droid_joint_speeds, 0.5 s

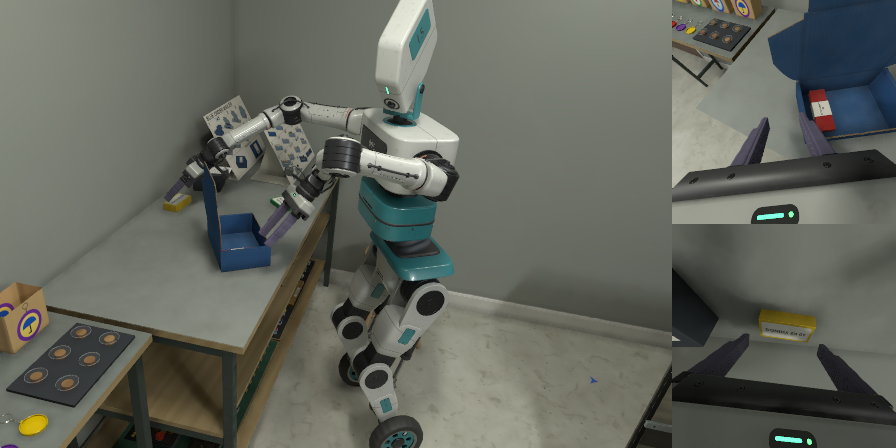R joints 92 40 -122 60 -114 45 -107, 707 -463 865, 54 -35 -77, 54 84 0, 127. L joints 109 13 -117 122 -124 79 123, 464 46 933, 64 5 -77, 9 -100 1, 55. Torso joints 361. Base. Camera 703 1317 1663, -30 -84 -46, -95 29 9

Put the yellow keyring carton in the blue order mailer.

[-0.21, -0.13, 0.02, -0.28, 0.02, -0.16, -0.03, 0.01, 0.00, 0.00, 0.00, 0.00, 0.00, 0.00, 0.00, 0.57, 0.000, 0.000, 0.000, 0.000]
